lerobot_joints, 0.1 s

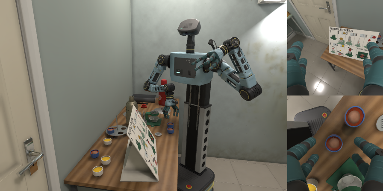R joints 9 33 -68 134 21 -95 91, 211 -34 109, 4 17 -99, 97 -25 0, 68, tips 19 -42 131, 19 42 131, -19 42 131, -19 -42 131. L joints 14 57 43 142 86 -95 98, 395 302 547, 81 -31 -50, -44 -89 -16, 112, tips 19 66 131, 19 -66 131, -19 -66 131, -19 66 131. Torso joints 784. Base. Camera 1340 841 684, -66 -70 -28, -72 69 -1
{"right_j1.pos": 9.3, "right_j2.pos": 32.6, "right_j3.pos": -68.4, "right_j4.pos": 133.9, "right_j5.pos": 20.9, "right_j6.pos": -95.3, "right_j7.pos": 90.8, "right_grip.pos": 61, "right_thumb_x.pos": 18.6, "right_thumb_y.pos": -42.2, "right_thumb_z.pos": 131.1, "right_index_x.pos": 18.6, "right_index_y.pos": 41.9, "right_index_z.pos": 130.8, "right_middle_x.pos": -18.6, "right_middle_y.pos": 41.9, "right_middle_z.pos": 131.1, "right_ring_x.pos": -18.6, "right_ring_y.pos": -41.9, "right_ring_z.pos": 131.2, "left_j1.pos": 13.8, "left_j2.pos": 56.7, "left_j3.pos": 42.7, "left_j4.pos": 141.8, "left_j5.pos": 86.4, "left_j6.pos": -95.4, "left_j7.pos": 97.5, "left_grip.pos": 100, "left_thumb_x.pos": 18.6, "left_thumb_y.pos": 66.1, "left_thumb_z.pos": 131.0, "left_index_x.pos": 18.6, "left_index_y.pos": -66.2, "left_index_z.pos": 131.0, "left_middle_x.pos": -18.6, "left_middle_y.pos": -66.2, "left_middle_z.pos": 131.0, "left_ring_x.pos": -18.6, "left_ring_y.pos": 66.2, "left_ring_z.pos": 131.0, "t1.pos": 783.8, "forward.pos": 0.0, "left.pos": 0.0, "turn_left.pos": 0.0}

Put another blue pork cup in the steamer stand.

{"right_j1.pos": 5.4, "right_j2.pos": 33.8, "right_j3.pos": -68.6, "right_j4.pos": 130.4, "right_j5.pos": 16.0, "right_j6.pos": -87.8, "right_j7.pos": 94.7, "right_grip.pos": 61, "right_thumb_x.pos": 18.6, "right_thumb_y.pos": -41.4, "right_thumb_z.pos": 130.8, "right_index_x.pos": 18.6, "right_index_y.pos": 41.6, "right_index_z.pos": 131.0, "right_middle_x.pos": -18.6, "right_middle_y.pos": 42.8, "right_middle_z.pos": 131.0, "right_ring_x.pos": -18.6, "right_ring_y.pos": -42.7, "right_ring_z.pos": 131.1, "left_j1.pos": 13.8, "left_j2.pos": 56.7, "left_j3.pos": 42.6, "left_j4.pos": 141.8, "left_j5.pos": 86.3, "left_j6.pos": -95.3, "left_j7.pos": 97.5, "left_grip.pos": 100, "left_thumb_x.pos": 18.6, "left_thumb_y.pos": 66.1, "left_thumb_z.pos": 131.0, "left_index_x.pos": 18.6, "left_index_y.pos": -66.2, "left_index_z.pos": 131.0, "left_middle_x.pos": -18.6, "left_middle_y.pos": -66.2, "left_middle_z.pos": 131.0, "left_ring_x.pos": -18.6, "left_ring_y.pos": 66.2, "left_ring_z.pos": 131.0, "t1.pos": 783.8, "forward.pos": 0.1, "left.pos": 0.1, "turn_left.pos": 0.0}
